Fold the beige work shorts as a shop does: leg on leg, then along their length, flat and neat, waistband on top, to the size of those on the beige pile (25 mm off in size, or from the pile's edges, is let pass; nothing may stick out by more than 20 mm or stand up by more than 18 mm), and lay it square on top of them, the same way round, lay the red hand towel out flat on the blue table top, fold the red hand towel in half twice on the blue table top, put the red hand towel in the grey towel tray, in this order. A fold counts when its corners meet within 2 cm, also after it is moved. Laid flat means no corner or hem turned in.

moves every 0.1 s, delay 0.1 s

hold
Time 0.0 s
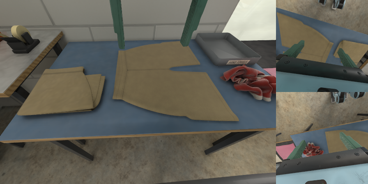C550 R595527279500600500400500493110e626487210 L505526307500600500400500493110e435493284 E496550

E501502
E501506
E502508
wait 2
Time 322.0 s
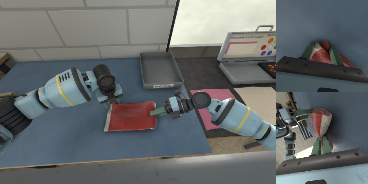C551 R514619316410543493543590503008e618589266 L465629333500600500591500542052e402573289 E496552

L499502505
hold
L499503502
hold
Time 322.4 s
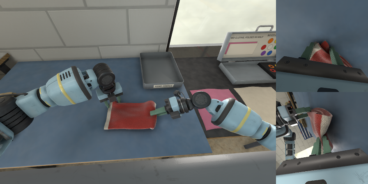C551 R514619316410543493543590503008e618589266 L465629335500600500591500542052e402573290 E496552

hold
L499501501497500507500
L500499501494500513500
L500497501493500515500
L500497501494500515500
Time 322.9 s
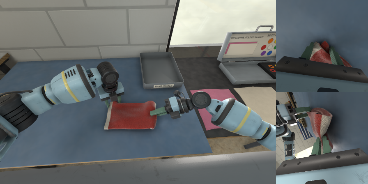C551 R514619316410543493543590503008e618589266 L465629335492600496590509542052e407571293 E496552

L500498500495500513500
L500498500497500509500
L500500500498500505500
hold
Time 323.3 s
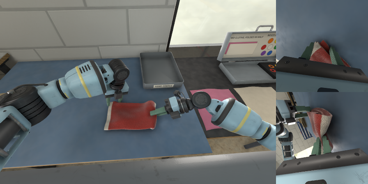C551 R514619316410543493543590503008e618589266 L465627335475596489587527540052e416569297 E496552

hold
hold
R501501500
R502501500500501500500
R503501501500502500500
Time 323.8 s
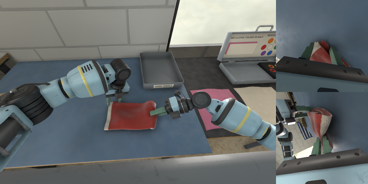C551 R514619315410543493543590503008e618589266 L465627335473596488587529540052e417569297 E496552

R503501501500502500500
R503502500500502500500
R503502500500502500500
R504502500500503500500
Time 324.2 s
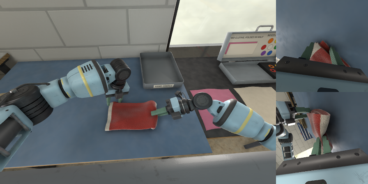C551 R515620316410543495543590502008e620588264 L465627335473596488587529540052e417569297 E496552

R504502500500503500500
R504502500
R503502500500502500500
R503502500499502500500
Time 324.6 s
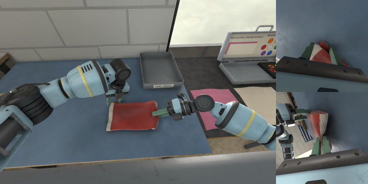C551 R516620316410543498543590501008e621588263 L465627335473596488587529540052e417569297 E496552

R502501500499502500500
hold
R501501500
hold
